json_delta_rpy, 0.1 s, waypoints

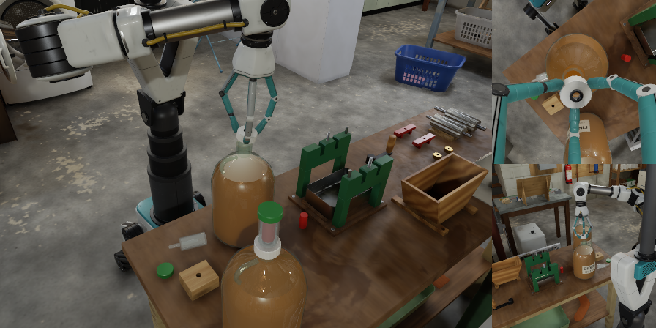R 510 -81 307, -7 -3 -100, 94 32 -8, 38, tips 0 -23 198, 23 14 199, -23 14 199. Camera 1047 -574 750, -59 55 -59, 67 75 2

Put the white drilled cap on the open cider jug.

{"arm": {"position": {"x": -5.3, "y": 6.5, "z": -18.2}, "rotation": {"roll": -0.1, "pitch": 0.3, "yaw": 0.0}, "grip": 0.13, "thumb": {"thumb_x": 0.0, "thumb_y": 23.8, "thumb_z": -7.9}, "index": {"index_x": -34.8, "index_y": -19.5, "index_z": -14.0}, "middle": {"middle_x": 35.4, "middle_y": -19.9, "middle_z": -15.0}}}
